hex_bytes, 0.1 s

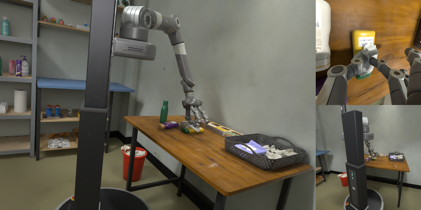R 282 350 1340, 22 89 -39, 43 -45 -78, 0, tips 0 -12 176, 30 95 177, 0 11 179, -30 94 176. Base. Camera 1162, 3 19 98, 99 -13 0

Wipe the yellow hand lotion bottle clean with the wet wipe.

80082F7EE800800800FFF800800800800800800800800800800800800800800800
